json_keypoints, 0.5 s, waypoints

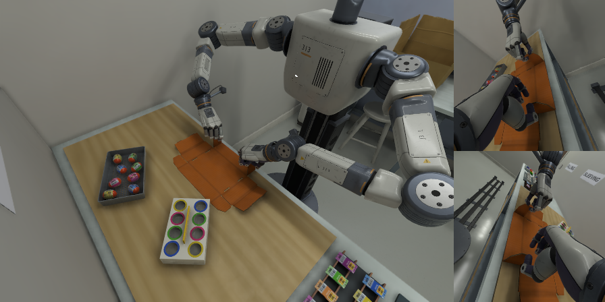R 406 -188 65, 3 16 -99, 18 97 16, 8, tips 19 33 103, 17 67 107, 6 43 74, -10 40 66, -21 39 60. L 389 5 65, 5 -15 -99, -33 93 -16, 7, tips 19 -33 103, 17 -67 107, 6 -43 74, -10 -40 66, -21 -39 59. Base. Camera 790 381 688, -43 -55 -71, -80 60 2
{"right": {"points": [402.3, -206.7, 183.6, 403.3, -201.3, 62.9, 408.3, -174.4, 67.4], "thumb": [18.8, 32.5, 103.0], "index": [17.4, 67.1, 107.2], "middle": [6.2, 43.3, 74.4], "ring": [-10.0, 40.2, 66.4], "little": [-21.2, 39.2, 59.8]}, "left": {"points": [382.4, 23.1, 183.1, 384.1, 17.8, 62.5, 393.1, -7.6, 66.8], "thumb": [19.1, -33.0, 102.7], "index": [17.4, -67.1, 107.3], "middle": [6.3, -43.3, 74.2], "ring": [-9.8, -40.1, 66.1], "little": [-21.4, -39.0, 59.5]}, "base": [0.0, 0.0, 0.000]}

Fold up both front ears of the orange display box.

{"right": {"points": [397.3, -181.2, 170.3, 399.9, -165.6, 50.1, 405.9, -132.8, 59.5], "thumb": [17.2, 25.1, 107.7], "index": [17.4, 67.2, 107.3], "middle": [6.1, 43.3, 74.5], "ring": [-9.8, 39.5, 66.1], "little": [-21.7, 39.2, 59.4]}, "left": {"points": [382.1, -2.7, 170.0, 387.3, -18.1, 49.9, 398.4, -48.6, 59.0], "thumb": [17.3, -25.9, 107.3], "index": [17.4, -67.2, 107.3], "middle": [6.2, -43.5, 74.7], "ring": [-9.9, -40.2, 66.7], "little": [-21.0, -39.7, 59.6]}, "base": [0.0, 0.1, 0.000]}
